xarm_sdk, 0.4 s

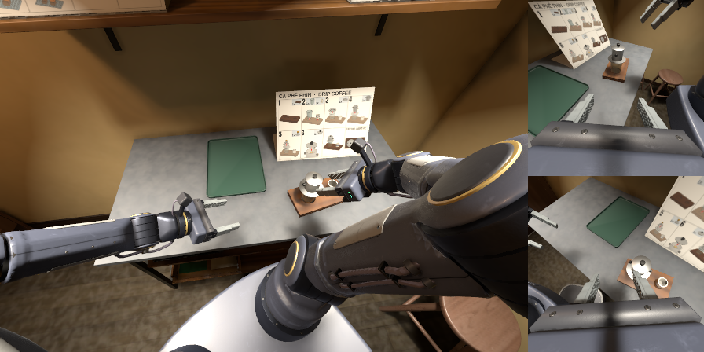R 210 -399 264, 64 16 -75, 25 -97 0, 60. L 333 -137 191, -10 -88 -47, -99 11 0, 79. Base. Camera 31 -45 765, 49 -36 -80, -59 -80 0
right.set_servo_cartesian([210.3, -399.3, 264.2, 179.7, -41.1, 14.5])
right.set_gripper_position(466)
left.set_servo_cartesian([332.5, -137.4, 190.7, -179.8, -62.0, -96.8])
left.set_gripper_position(612)
base.move(0.0, 0.0, 0.0)

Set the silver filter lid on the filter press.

finish()
